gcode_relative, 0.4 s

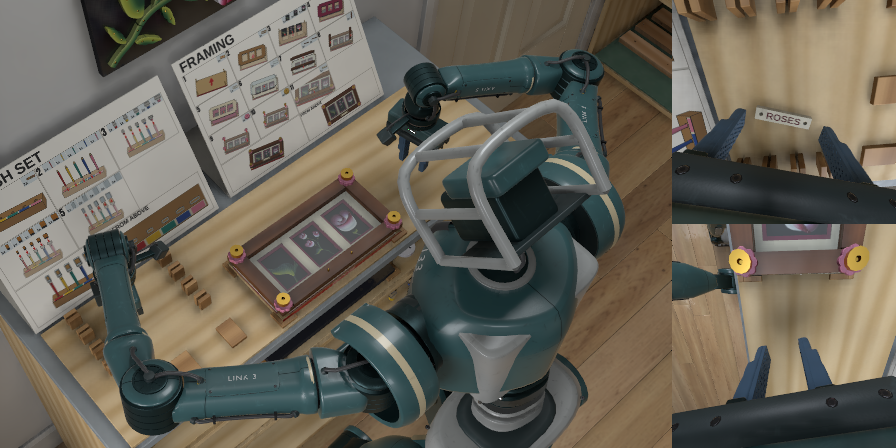R 378 -207 120, -1 0 -100, 98 20 -1, 34. L 500 380 49, -1 -1 -100, -95 32 1, 86. Base. Camera -326 693 1588, 39 -39 -83, -67 -74 3

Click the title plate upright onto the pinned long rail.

T1 G91 G1 X9.8 Y-20.1 Z4.6 A0.4 B-0.2 C39.5 S34.2
